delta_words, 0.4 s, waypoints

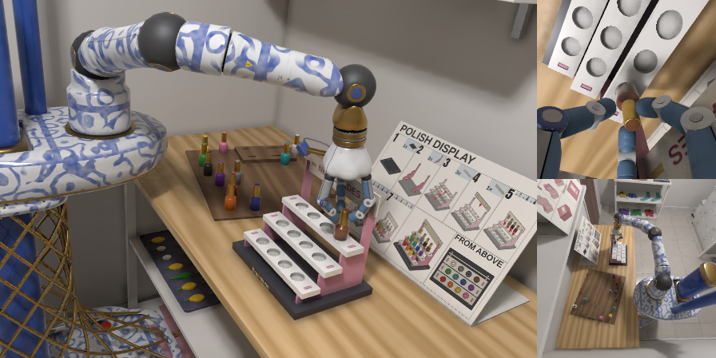R 188 450 838, 9 99 6, 85 -11 51, 23, tips 0 -20 146, 17 9 146, -17 10 146. Base. Camera 626, 4 42 90, 100 -10 0

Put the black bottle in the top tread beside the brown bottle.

R left 3 up 22 open 1t500500500i500500500m500500501 B500500500
